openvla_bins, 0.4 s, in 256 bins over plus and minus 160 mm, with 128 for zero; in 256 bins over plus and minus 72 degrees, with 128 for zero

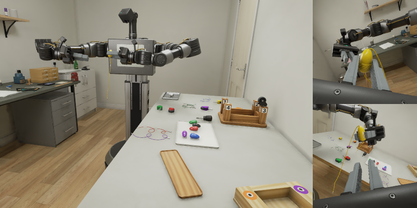R -390 -255 1060, 98 13 14, 17 -26 -95, 15. L -262 -282 1088, -96 -15 22, 17 30 94, 23. Base. Camera 406, 3 -96 -28

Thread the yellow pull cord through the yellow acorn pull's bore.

130 128 127 128 128 128 35 129 128 128 128 128 128 0 121 128 125
